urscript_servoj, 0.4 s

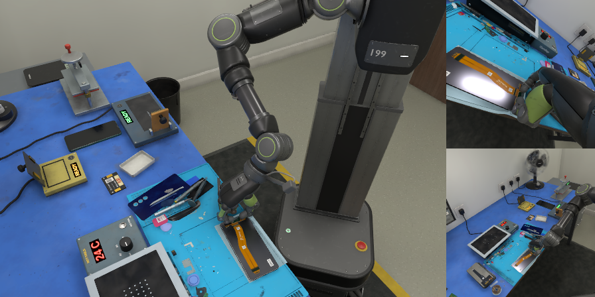R joints 24 70 119 109 22 71 -62, 428 -285 772, 7 12 -99, 48 -87 -7, 5, tips 19 36 98, 21 65 97, 6 50 71, -12 46 64, -26 44 58. Torso joints 818. Camera 934 -178 1502, -70 -19 -69, -26 97 -1
servoj([0.4269, 1.2135, 2.0801, 1.9100, 0.3925, 1.2431, -1.0818])
rq_move(240)
set_thumb([0.019, 0.036, 0.098])
set_index([0.021, 0.065, 0.097])
set_middle([0.006, 0.050, 0.071])
set_ring([-0.012, 0.046, 0.064])
set_little([-0.026, 0.044, 0.058])
set_torso([0.818])

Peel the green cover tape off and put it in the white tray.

servoj([0.4295, 1.2124, 2.0800, 1.9031, 0.3949, 1.2388, -1.0862])
rq_move(239)
set_thumb([0.018, 0.036, 0.098])
set_ring([-0.012, 0.047, 0.063])
set_little([-0.025, 0.044, 0.058])
